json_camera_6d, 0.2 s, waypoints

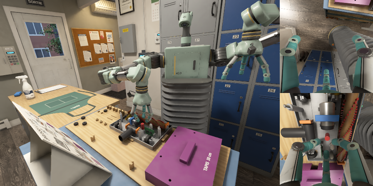R 16 134 684, 4 94 33, 94 -15 30, 35, tips 0 -27 147, 22 13 146, -22 12 146. L 460 -77 578, 7 94 34, -100 6 6, 142, tips 0 82 147, 71 -41 147, -71 -41 147. Base. Camera 445, -7 -94 -34
{"right": {"position": [0.016, 0.134, 0.684], "rotation": [-0.336, -0.302, 0.892, 0.941, -0.150, 0.304], "gripper": 0.035, "thumb": [0.000, -0.027, 0.147], "index": [0.022, 0.013, 0.146], "middle": [-0.022, 0.012, 0.146]}, "left": {"position": [0.460, -0.077, 0.578], "rotation": [-0.035, 0.340, -0.940, -0.997, 0.058, 0.059], "gripper": 0.142, "thumb": [0.000, 0.082, 0.147], "index": [0.071, -0.041, 0.147], "middle": [-0.071, -0.041, 0.147]}, "base": [0.000, 0.000, 0.000]}

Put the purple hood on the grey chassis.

{"right": {"position": [0.045, 0.121, 0.643], "rotation": [-0.252, -0.319, 0.913, 0.967, -0.127, 0.223], "gripper": 0.075, "thumb": [0.000, -0.047, 0.147], "index": [0.040, 0.023, 0.146], "middle": [-0.041, 0.023, 0.146]}, "left": {"position": [0.461, -0.076, 0.578], "rotation": [-0.035, 0.340, -0.940, -0.997, 0.058, 0.059], "gripper": 0.142, "thumb": [0.000, 0.082, 0.147], "index": [0.071, -0.041, 0.147], "middle": [-0.071, -0.041, 0.147]}, "base": [0.000, 0.000, 0.000]}
